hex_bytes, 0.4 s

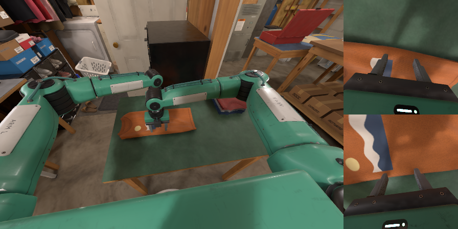R -69 512 343, -1 100 -1, 99 1 14, 65. L -87 511 494, 0 100 0, 99 0 13, 62. Base. Head -9 49. Camera 553, 0 75 66, 100 0 0

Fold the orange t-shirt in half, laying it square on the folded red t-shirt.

8098098F18008008007058037FF8F58008008006F0800800800800800
